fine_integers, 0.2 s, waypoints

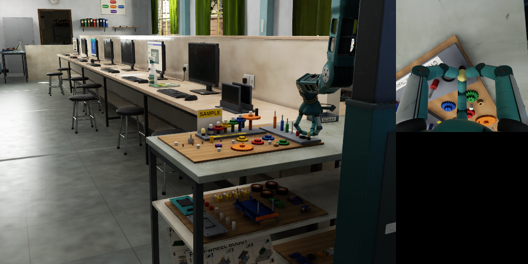R 389 -133 815, 0 0 -100, -52 85 0, 16, tips 0 -16 137, 14 8 137, -14 8 138. Base. Camera -960 968 1241, 89 -38 -24, -40 -92 0
38936,-13320,81466,8489,-30197,17,1561,0,-1564,13704,1388,802,13676,-1442,832,13767,0,0,0

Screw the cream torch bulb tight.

38887,-13234,81360,5705,-30927,-38,0,0,-1065,13304,688,401,13176,-642,332,13067,-2,0,-2
